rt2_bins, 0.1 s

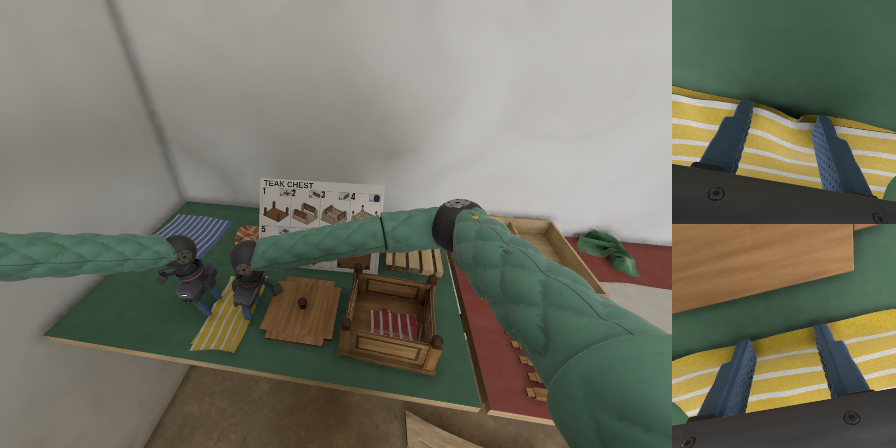R 693 171 21, 3 13 -99, -96 28 0, 48. L 722 290 21, -5 -17 -98, 96 -29 0, 48. Camera 152 -6 717, 79 -10 -60, -13 -99 0

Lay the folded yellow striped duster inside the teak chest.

0 128 128 126 128 128 128 144 128 128 126 128 128 128 143
